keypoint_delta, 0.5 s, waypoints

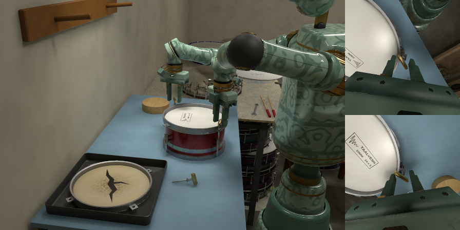R 18 489 1340, 1 100 0, -89 1 45, 37. L 183 489 1116, 1 100 1, 53 0 -85, 35. Base. Camera 649, 1 39 92, 100 -2 0

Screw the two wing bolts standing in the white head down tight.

R500500500467500516533499484 L500500500482499530519500471 B500501500
